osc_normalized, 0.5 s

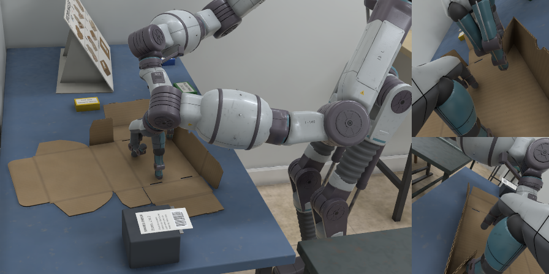R 640 95 73, -6 10 -99, 5 99 9, 50, tips 22 9 153, 21 104 155, 8 54 93. L 717 182 20, 1 -1 -100, -34 94 -1, 73, tips 20 8 152, 21 -117 154, 8 -54 93. Base. Camera 1016 1541 877, -28 -83 -49, -95 29 6

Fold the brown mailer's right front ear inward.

[0.103, 0.026, 0.235, -0.022, -0.030, -0.061, -0.32, -0.005, -0.071, -0.002, -0.001, 0.111, -0.005, 0.000, 0.000, 0.000, 0.013, 0.035, 0.250, -0.056, -0.013, -0.021, 0.33, 0.004, -0.055, -0.003, 0.005, 0.086, 0.001, 0.000, 0.000, 0.000, 0.001, -0.001, -0.001]
